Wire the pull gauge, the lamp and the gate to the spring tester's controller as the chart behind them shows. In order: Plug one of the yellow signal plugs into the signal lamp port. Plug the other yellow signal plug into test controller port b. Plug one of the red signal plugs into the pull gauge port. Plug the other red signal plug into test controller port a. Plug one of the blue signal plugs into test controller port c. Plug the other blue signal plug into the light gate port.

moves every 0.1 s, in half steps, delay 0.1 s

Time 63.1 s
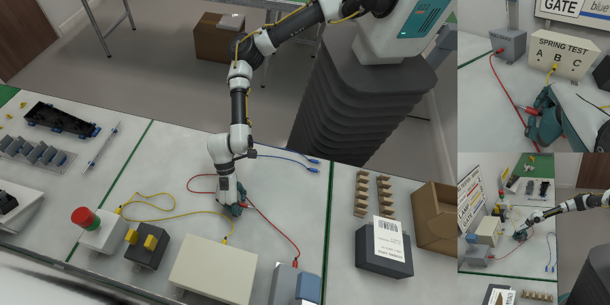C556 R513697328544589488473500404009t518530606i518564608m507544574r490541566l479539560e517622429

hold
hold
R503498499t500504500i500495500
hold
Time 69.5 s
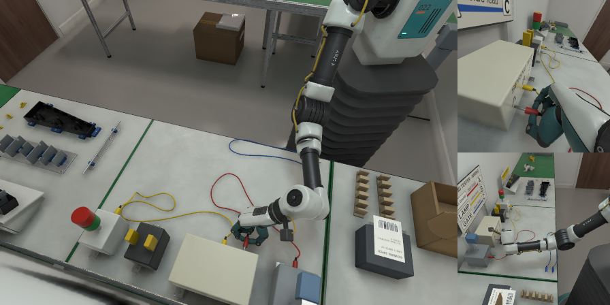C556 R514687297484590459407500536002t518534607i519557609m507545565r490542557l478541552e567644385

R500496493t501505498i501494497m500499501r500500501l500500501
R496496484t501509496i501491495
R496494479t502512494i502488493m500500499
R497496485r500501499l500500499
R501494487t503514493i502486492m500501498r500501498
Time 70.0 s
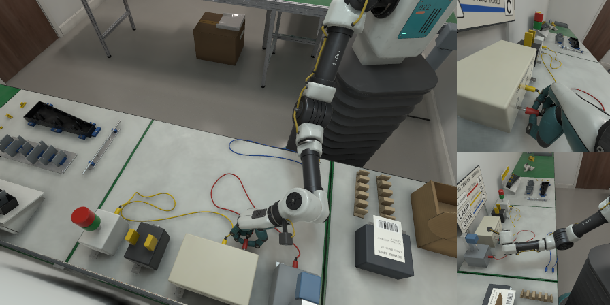C556 R513687294484590460407500537001t517534606i520557608m507544565r490542558l478541553e567642382

R501494487t503517491i501484489
R503494488t503519489i501482487l501500499
R501494487t504521487i503480486
R500494484t505523485i505479484r500500499
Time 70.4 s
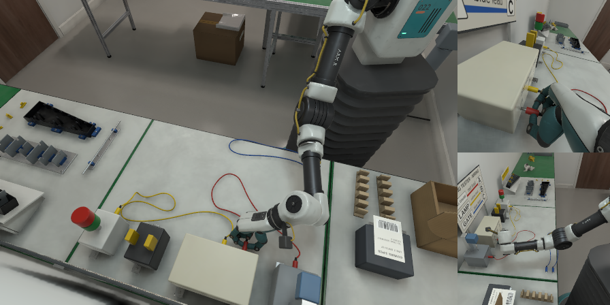C556 R513687293484590460407500537001t517534606i519557608m507545563r490543556l478541551e567641380

R499492481t505524485i505478484
R499494478
R498494476
R500494477
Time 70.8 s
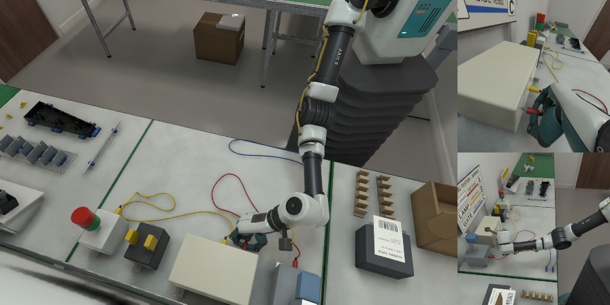C556 R512687291484590459407500537001t516535606i518557608m507545563r490543556l478541551e568639377

R501494479
hold
hold
R503494495
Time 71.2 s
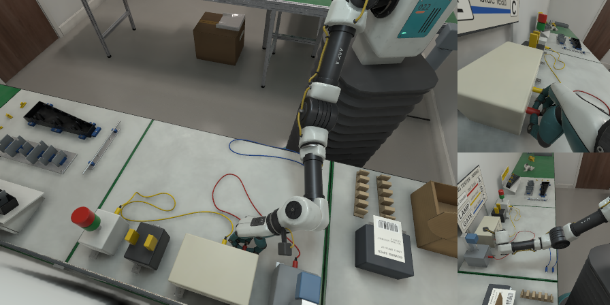C556 R512687290484590460407500537001t516535606i518557608m507545563r490543556l478541551e568638376

R503494502
R501494505
R501496505
hold
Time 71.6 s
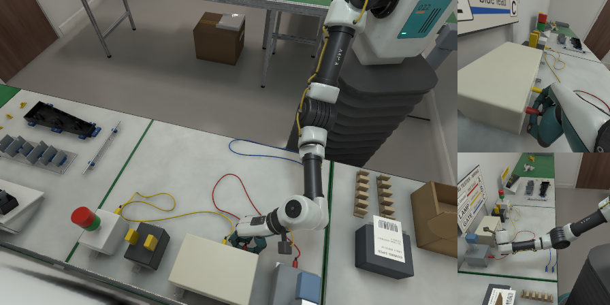C556 R512687290484590459407500536001t517535606i519557608m507545563r490543556l478541551e567639378

Rt505522486i505479485m500500499l500501500
R502494504t505518489i504482488m500501498r500501499l500501499
Rt504514493i503486492r500501498
Rt504512494i503487493r500501499
Rt503515492i503485491
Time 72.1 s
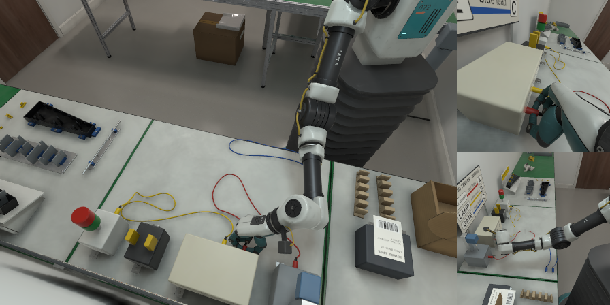C556 R512687290484590459407500536002t518534607i518557608m507546561r490544555l478542550e567640378

Rt504518490i504483489m500499501
Rt504520488i504481487r500500501
R501496505t504522486i505480485l500500501
Rt504524484i505478483
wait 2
R502496501t502513493i502487493
R501496498t499500500i500499500
